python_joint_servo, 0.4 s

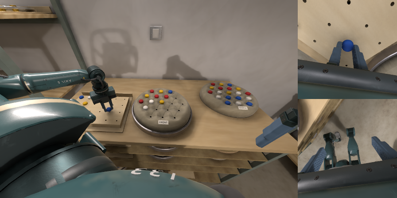R joints 119 44 -87 122 -60 98 -99, 323 -141 272, 0 0 -100, 0 -100 0, 110. L joints 83 105 -91 121 -92 83 -97, 280 470 71, 0 0 -100, 92 -39 0, 26. Torso joints 356. Base. Head 36 40. Camera 98 51 473, 62 45 -64, 59 -80 0
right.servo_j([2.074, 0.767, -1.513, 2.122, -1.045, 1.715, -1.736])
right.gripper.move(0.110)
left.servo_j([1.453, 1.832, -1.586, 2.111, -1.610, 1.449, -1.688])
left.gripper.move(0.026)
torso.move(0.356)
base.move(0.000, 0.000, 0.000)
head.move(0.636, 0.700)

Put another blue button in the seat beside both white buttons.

left.servo_j([1.513, 1.759, -1.396, 2.127, -1.499, 1.670, -1.598])
left.gripper.move(0.000)
